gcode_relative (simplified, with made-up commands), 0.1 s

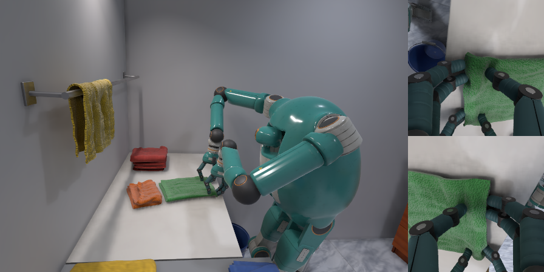R 362 -194 801, 19 15 -97, -96 -20 -21, 26, tips 0 -22 145, 12 23 145, -12 21 146. L 340 -76 800, 20 -8 -98, 96 21 18, 25, tips 0 22 145, 12 -22 145, -12 -19 147. Base. Camera 519 855 1356, -12 -95 -29, -99 10 6

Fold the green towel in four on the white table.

T1 G91 G1 X0.9 Y0.6 Z-0.1 A0.2 B-1.2 C0.0 S20.4
T1 M100 (thumb) 0.0 1.2 0.0
T1 M100 (middle) 0.0 -1.1 0.0
T2 G91 G1 X1.2 Y0.1 Z0.0 A0.2 B-0.9 C0.0 S18.1
T2 M100 (index) 0.0 1.4 0.4
T2 M100 (middle) 0.0 1.4 0.0
